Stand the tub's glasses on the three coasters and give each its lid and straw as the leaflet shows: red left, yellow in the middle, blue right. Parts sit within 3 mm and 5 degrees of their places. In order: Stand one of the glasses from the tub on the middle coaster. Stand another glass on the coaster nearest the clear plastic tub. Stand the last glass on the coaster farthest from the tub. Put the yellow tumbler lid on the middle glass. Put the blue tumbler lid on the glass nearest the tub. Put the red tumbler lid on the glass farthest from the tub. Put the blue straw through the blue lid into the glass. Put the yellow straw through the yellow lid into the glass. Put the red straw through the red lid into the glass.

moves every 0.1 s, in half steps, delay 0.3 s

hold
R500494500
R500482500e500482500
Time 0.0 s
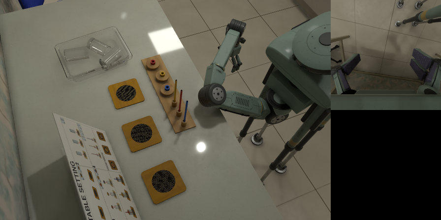C559 R591813515500600500554500416120e557773434

R500470500e500470500
R500470500e500468500
R500484500e500480500
Re500492500
hold
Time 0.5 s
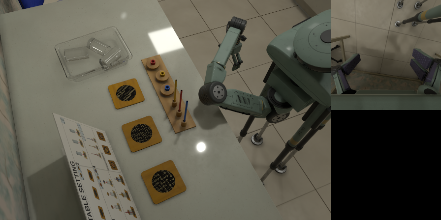C559 R591809515500600500554500416120e557769434

hold
hold
R489482481498498507480
R476464458496498515500
R465458436496498518500
R458462422495498516500
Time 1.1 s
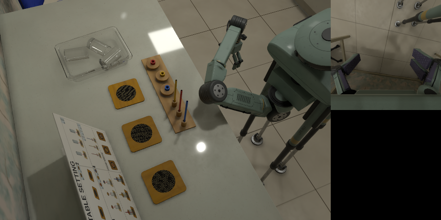C559 R591808515500600500554500416120e557767434

R454464417493498515500
R453466413494496512500
R455468412495498511500
R455470412495498511500e538498413
R454470410494498509500e558482403
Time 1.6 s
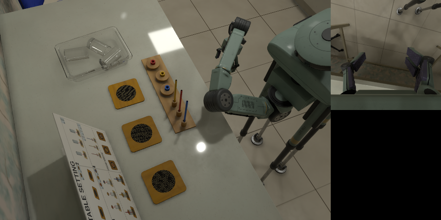C559 R582798498486599496555505417100e562763419

R455470409495498506500e566480404
R454470410496500505500e569486412
R452472408498500507500e576490417
R455472409496500505500e575492427
R456472410496500505500e577492436
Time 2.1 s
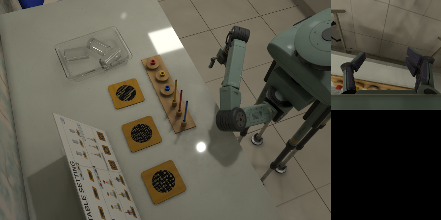C559 R570790475478597493556507417100e573763395

R456472410496500505500e569500445
R455472409e569498452
R456474410498500504500e560500461
R455474412e564494468
R458476416498500504500e549500476
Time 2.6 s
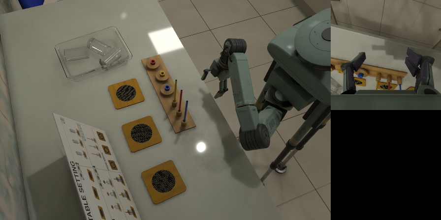C559 R558782450474596491555507417100e593762376

R462476421e544496482
R467480435497500502500e542488489
R474482447e528490494
R486490471
hold
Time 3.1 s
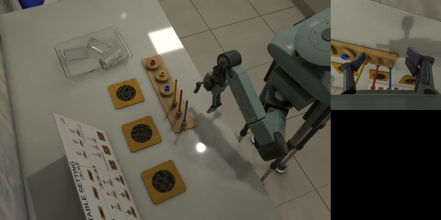C559 R547775427472596490555508417100e608762368

hold
hold
hold
hold
B500498500
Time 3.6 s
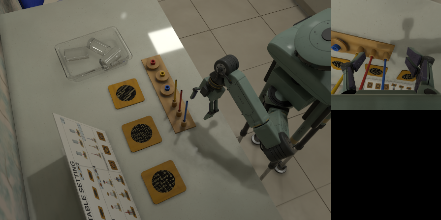C559 R544773420471595489555507417100e611761367

B500495499
B500491498
B501488497
B501484496
B501481495
B500477495
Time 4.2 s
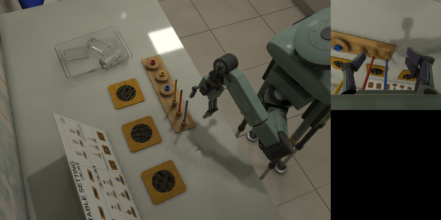C559 R543773421471595489555507417100e610761369

B500474494
B501471493
B501468492
B501466492
B501464492
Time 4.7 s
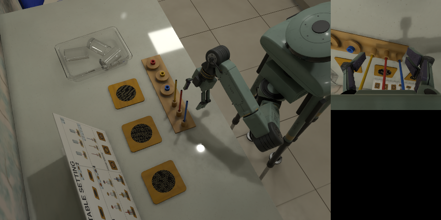C559 R536773433471595490553507416100e602761379

B501462491
B501459490
B501457490
B501456490
B501456490
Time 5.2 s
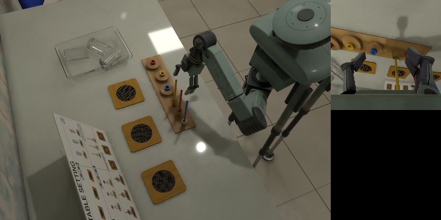C559 R525773453471595491551507414100e589761397

B501455489
B501454489
B501454489
B501454489
B502455489
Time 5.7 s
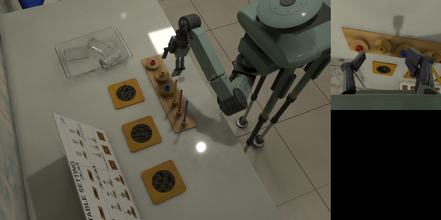C559 R511773479470595492547507412100e574761420

B502455490
B501456490
B501457490
B501459490
B501462491
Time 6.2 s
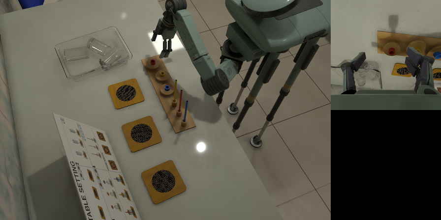C559 R498773506470595493544507410100e558761445

B501463491
B501465492
B501468492
B501471493
B501473494
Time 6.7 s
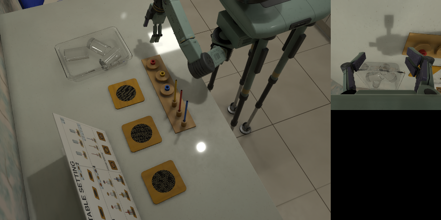C559 R488773531470595494540507409100e546761468

B500476495
B500479495
B500483496
B501487497
B501491498
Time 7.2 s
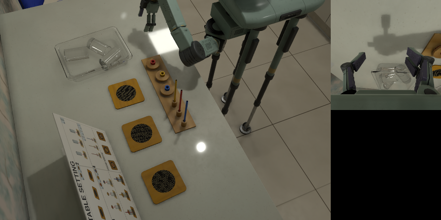C559 R481773549470595495538507408100e537761484

B500494498
hold
hold
hold
hold
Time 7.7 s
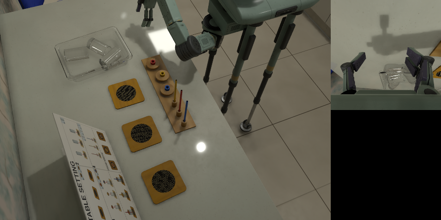C559 R478773556470595495537507407100e534761491

hold
R476494478
R450488452500500503500
R433486433498500504500
R427484425496502505500
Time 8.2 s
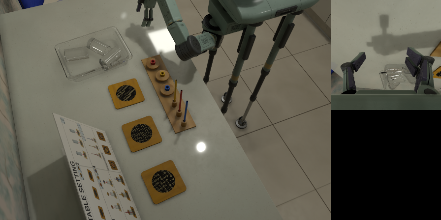C559 R478773557470595495537507407100e534761491

R425482418496502505500
R428482416495500504500
R429480413494500505500
R427480415494502505500
R426480423494500502500
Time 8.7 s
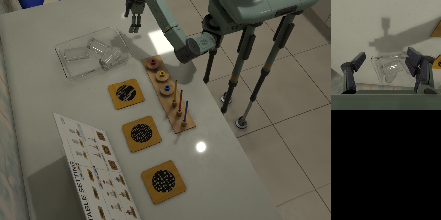C559 R462769539467594494536507407100e533764490

R427478435494500502500
R431478454494500502500
R441482471
R462488486497500502500
hold
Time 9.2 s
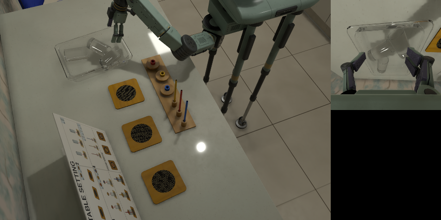C559 R443764518467594491535503406100e528762494

hold
hold
R505510504505504494479
R511520505511508485500
R512526506516512478500
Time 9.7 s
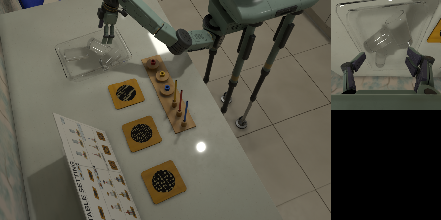C559 R435761514466593489535501406100e524759499

R512530509519514476500e481508511
R507534510518516474500e486496518
R496534508515518477500e484486529
R466530508502516486500e467490546
R438526506489514498500e452498560
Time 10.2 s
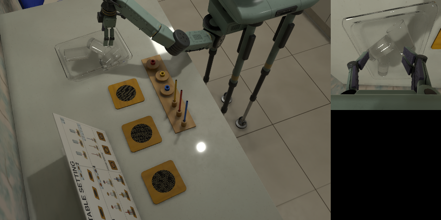C559 R437766516479598502528508404081e520762501

R426518505477508509500
R427506499470502517500
R433498497468500521500
R438498496469498523500
R444498494469496523500
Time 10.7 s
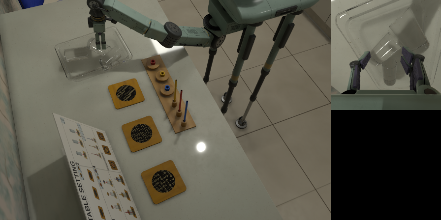C559 R427774517488599502516504401079e511760513

R450496492473496520500
R457500492476498515500
R465504493479500513500
R481504494
R493500498495500504500
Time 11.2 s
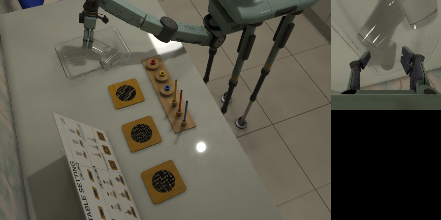C559 R411774516472593476519481404079e508759520

hold
hold
R494520495499500506500e502512476
R486538488497502510500e502528459
R484546485497502510500e505532456
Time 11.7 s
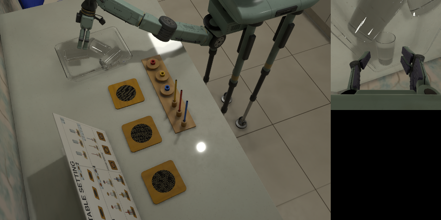C559 R407774515468589467520473406079e507759521

R485542486498502507500
R489536488498502507500
R493532490
R496528491
R496518495
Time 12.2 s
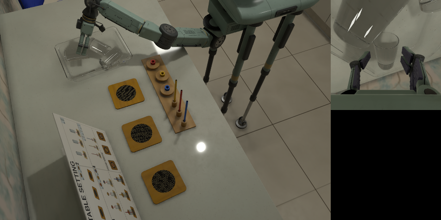C559 R404783512462586465521472406079e508765513

R498510497
hold
hold
R500500500500500500460
R500500500498500501460
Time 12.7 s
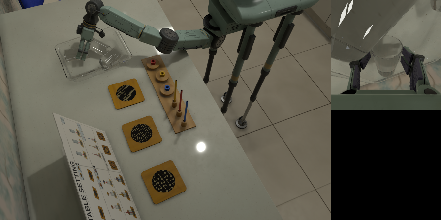C559 R402789510460585465521471406079e509768509

R500500500498500501460
R500500500500500500460
R500500500500500500460
R500500500500500500490
R500500500500500500490
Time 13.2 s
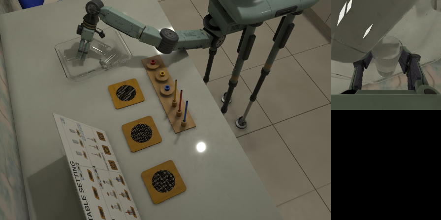C559 R402789510460584465521471407065e509768509

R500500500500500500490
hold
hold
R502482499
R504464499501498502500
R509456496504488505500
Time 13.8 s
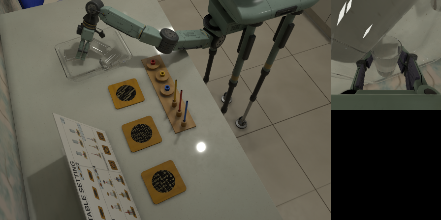C559 R402789510460584465521471407060e509768509

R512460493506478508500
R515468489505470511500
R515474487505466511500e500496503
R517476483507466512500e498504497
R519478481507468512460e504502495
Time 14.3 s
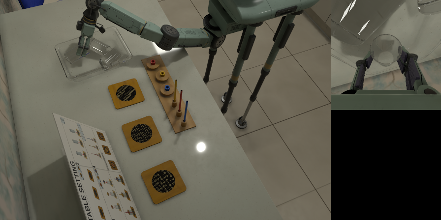C559 R404780509460584463532475409061e510764511

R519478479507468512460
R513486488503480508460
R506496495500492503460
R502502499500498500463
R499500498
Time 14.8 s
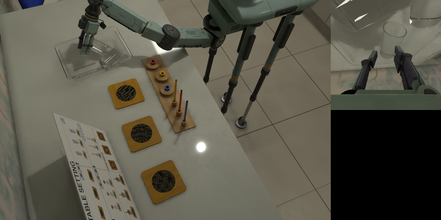C559 R409774504463582457560485421041e511763511

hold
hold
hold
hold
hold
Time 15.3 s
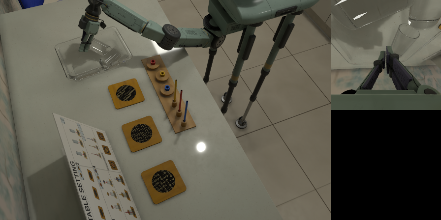C559 R409774504463582456561486422000e511763511

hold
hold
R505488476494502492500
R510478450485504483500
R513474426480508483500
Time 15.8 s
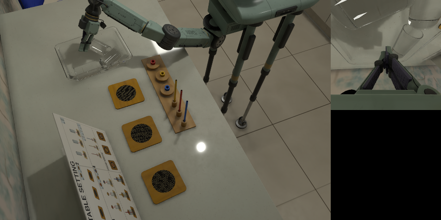C559 R409774504463582456561486422000e511763511

R513480416479512485500
R510492423482512493500
R505504442484514499500
R500508470490510503500
hold
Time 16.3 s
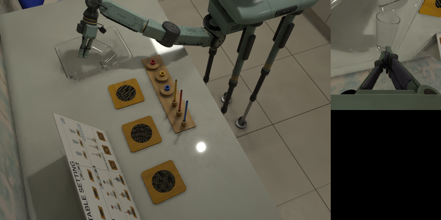C559 R412769488470579447553468422000e511760513

R500500500
hold
R500502500
R500514500500502500500
R500526500500504503500
R499528498500504503500e510520473
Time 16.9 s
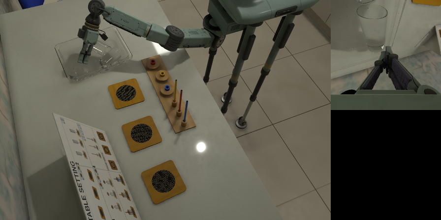C559 R413770482466576444549463421000e515761507

R499524498501504502500e505522476
R498520501501504502500e501520482
R498512501e501516487
R496506508e496510498
R492502513e493502508
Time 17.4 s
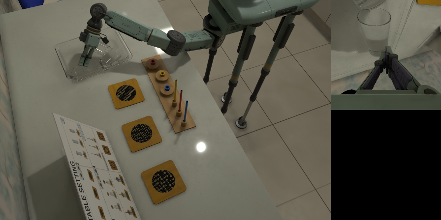C559 R412776482464575445547464420000e517764502

R490500517e491502512
R490500517
R492502516
R492502516
R491502519
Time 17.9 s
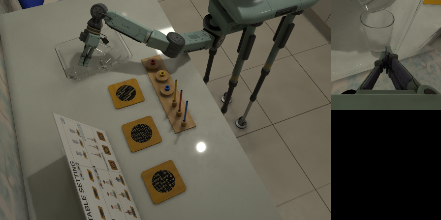C559 R411777484462575445547464419000e516766502

R490504517
R492504516
R492504516
R492504516
R492506516
